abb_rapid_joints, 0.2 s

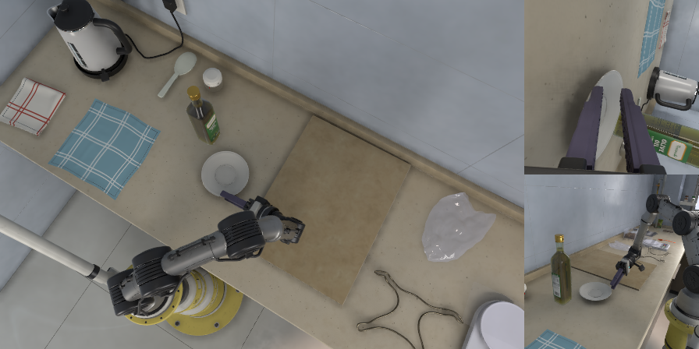R joints 38 35 33 92 48 78 -74, 332 -37 49, 2 91 -42, 1 42 91, 19. Camera 170 -264 1138, 24 15 -96, 51 -86 -1
MoveAbsJ [37.7,35.4,32.8,91.9,48.1,77.7,-73.9], vmax, fine, tool0;
g_MoveTo 18.8;

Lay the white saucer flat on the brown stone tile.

MoveAbsJ [42.3,34.6,33.7,92.7,54.9,75.2,-73.0], vmax, fine, tool0;
